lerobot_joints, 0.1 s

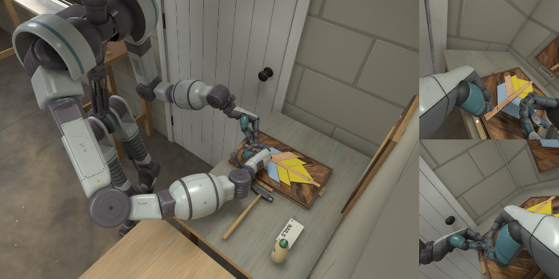R joints 55 31 -70 85 130 -36 -13, 602 127 939, -52 76 -38, 80 59 9, 0, tips 24 49 133, 28 65 135, 9 55 85. L joints 0 12 -3 124 4 -62 88, 588 197 901, 54 -60 -59, -59 -77 24, 0, tips 21 -49 153, 26 -66 156, 8 -54 90. Torso joints 557. Base. Camera 787 -750 1897, -27 63 -73, 90 43 3
{"right_j1.pos": 55.2, "right_j2.pos": 30.8, "right_j3.pos": -69.7, "right_j4.pos": 84.6, "right_j5.pos": 130.2, "right_j6.pos": -36.3, "right_j7.pos": -12.6, "right_grip.pos": 0, "right_thumb_x.pos": 23.8, "right_thumb_y.pos": 48.6, "right_thumb_z.pos": 132.9, "right_index_x.pos": 27.9, "right_index_y.pos": 64.8, "right_index_z.pos": 135.4, "right_middle_x.pos": 9.1, "right_middle_y.pos": 54.7, "right_middle_z.pos": 84.8, "left_j1.pos": 0.1, "left_j2.pos": 12.3, "left_j3.pos": -3.1, "left_j4.pos": 124.0, "left_j5.pos": 4.4, "left_j6.pos": -61.6, "left_j7.pos": 87.9, "left_grip.pos": 0, "left_thumb_x.pos": 20.5, "left_thumb_y.pos": -48.6, "left_thumb_z.pos": 153.0, "left_index_x.pos": 26.1, "left_index_y.pos": -66.1, "left_index_z.pos": 155.6, "left_middle_x.pos": 8.5, "left_middle_y.pos": -54.2, "left_middle_z.pos": 90.3, "t1.pos": 556.7, "forward.pos": 0.0, "left.pos": 0.0, "turn_left.pos": 0.0}

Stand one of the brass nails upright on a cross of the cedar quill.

{"right_j1.pos": 59.3, "right_j2.pos": 34.6, "right_j3.pos": -73.6, "right_j4.pos": 88.4, "right_j5.pos": 124.4, "right_j6.pos": -35.3, "right_j7.pos": -11.6, "right_grip.pos": 0, "right_thumb_x.pos": 24.9, "right_thumb_y.pos": 51.4, "right_thumb_z.pos": 131.9, "right_index_x.pos": 28.8, "right_index_y.pos": 62.2, "right_index_z.pos": 134.3, "right_middle_x.pos": 9.1, "right_middle_y.pos": 54.8, "right_middle_z.pos": 84.4, "left_j1.pos": 0.1, "left_j2.pos": 12.3, "left_j3.pos": -3.1, "left_j4.pos": 124.0, "left_j5.pos": 4.4, "left_j6.pos": -61.6, "left_j7.pos": 87.9, "left_grip.pos": 0, "left_thumb_x.pos": 21.0, "left_thumb_y.pos": -49.3, "left_thumb_z.pos": 152.6, "left_index_x.pos": 26.1, "left_index_y.pos": -65.0, "left_index_z.pos": 155.5, "left_middle_x.pos": 8.5, "left_middle_y.pos": -54.2, "left_middle_z.pos": 90.2, "t1.pos": 556.6, "forward.pos": 0.0, "left.pos": 0.1, "turn_left.pos": 0.0}
